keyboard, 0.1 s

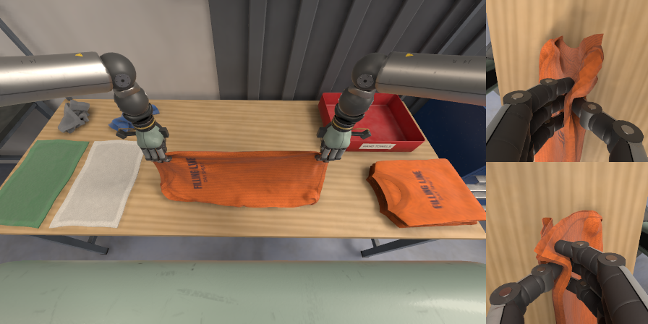R 283 569 387, 0 100 -5, 0 -5 -100, 1, tips 0 -13 144, 23 -3 144, 0 6 148, -23 -1 145. L -280 570 387, 1 100 -6, 0 6 100, 2, tips 0 13 145, 23 -1 145, 0 -7 147, -23 -3 146. Base. Head 0 57. Camera 1579, 0 84 54, 100 0 0

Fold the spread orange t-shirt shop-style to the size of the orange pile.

R> r13 s5 x1 L> r14 s5 x2
